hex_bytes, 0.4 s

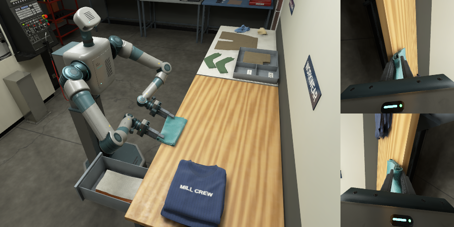R -82 1104 1084, 87 40 -29, -38 91 13, 26. L -10 1103 1298, 87 41 -29, 39 -91 -13, 24. Base. Camera 1941, -1 63 77, 100 2 0

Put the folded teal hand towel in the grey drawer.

8008337E97E8801801DF08007C2800800800800E51800800800
